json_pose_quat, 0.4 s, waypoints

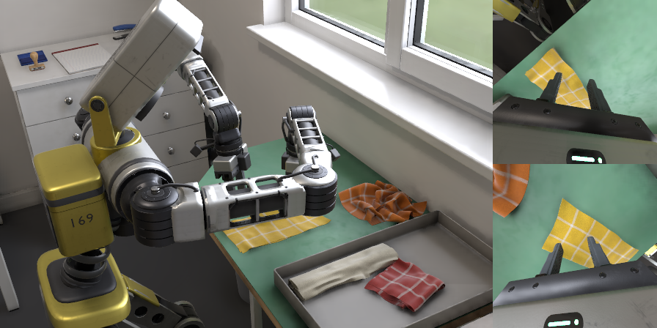R 459 -31 68, -4 -6 -100, -71 -70 7, 47. L 325 53 68, 4 -16 -99, 73 68 -8, 49. Base. Camera -156 -1078 875, 36 79 -50, 90 -44 -5
{"right": {"position": [0.459, -0.031, 0.068], "rotation": [0.036, 0.923, -0.383, -0.009], "gripper": 0.047}, "left": {"position": [0.325, 0.053, 0.068], "rotation": [0.051, 0.397, 0.914, -0.064], "gripper": 0.049}, "base": [0.000, 0.000, 0.000]}

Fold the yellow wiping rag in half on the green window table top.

{"right": {"position": [0.434, -0.056, 0.065], "rotation": [0.005, 0.850, -0.527, -0.021], "gripper": 0.050}, "left": {"position": [0.349, 0.048, 0.065], "rotation": [0.049, 0.537, 0.840, -0.053]}}
